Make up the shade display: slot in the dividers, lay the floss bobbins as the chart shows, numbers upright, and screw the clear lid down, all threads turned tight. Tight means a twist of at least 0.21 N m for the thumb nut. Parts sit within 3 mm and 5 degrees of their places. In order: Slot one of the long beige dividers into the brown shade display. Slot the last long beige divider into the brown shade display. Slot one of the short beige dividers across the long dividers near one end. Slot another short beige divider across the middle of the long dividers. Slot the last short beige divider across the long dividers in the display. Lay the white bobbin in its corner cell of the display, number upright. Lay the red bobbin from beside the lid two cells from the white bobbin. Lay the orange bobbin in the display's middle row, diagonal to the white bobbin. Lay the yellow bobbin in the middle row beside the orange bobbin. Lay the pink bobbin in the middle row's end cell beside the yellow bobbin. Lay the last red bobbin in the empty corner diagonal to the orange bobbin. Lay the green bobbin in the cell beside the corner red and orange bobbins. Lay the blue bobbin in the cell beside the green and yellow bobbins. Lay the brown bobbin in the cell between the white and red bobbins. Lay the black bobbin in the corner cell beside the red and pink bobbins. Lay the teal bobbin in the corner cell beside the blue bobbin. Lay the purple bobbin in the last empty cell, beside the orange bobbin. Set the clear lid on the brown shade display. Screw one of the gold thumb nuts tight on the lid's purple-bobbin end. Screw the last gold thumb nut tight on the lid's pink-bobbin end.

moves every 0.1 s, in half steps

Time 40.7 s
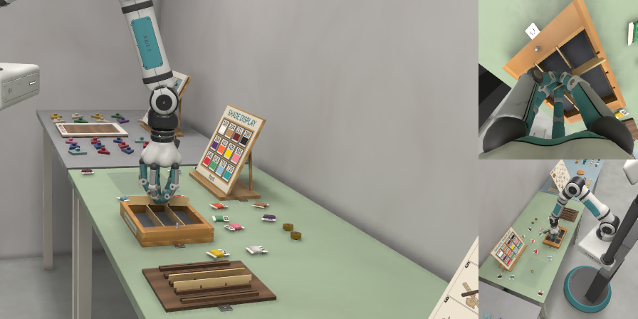C512 R455617658496600506534506406012t500488645i507498649m508513646r492513646l491498647e417460645

R505514495
R501508496
R500504500
R500504500
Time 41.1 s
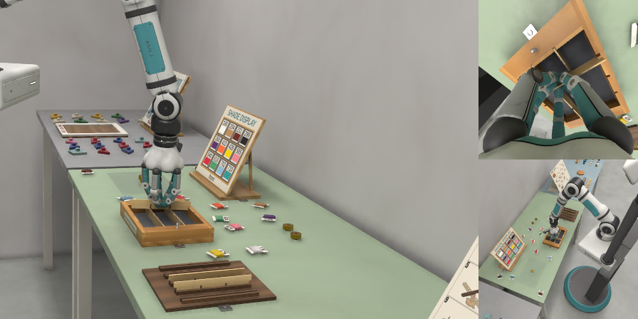C512 R456619658495600508534509406012t500488645i507498649m508513646r492513646l491498647e419463644

R500508500503502497500
R499512498503502495500
R499512498
R500510498i496505497
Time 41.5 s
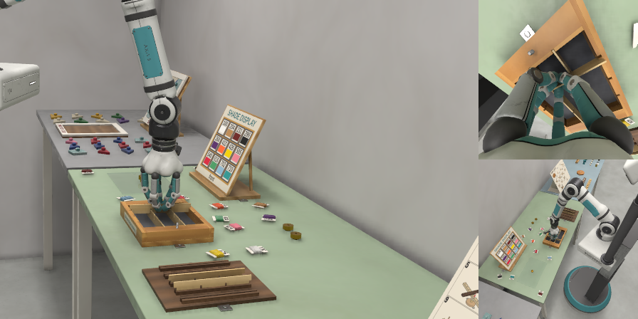C512 R456621658497600509534509406012t500488645i507499649m508513646r492513647l491498647e420464644

R500506502
R497502503
R497500505
R495500505
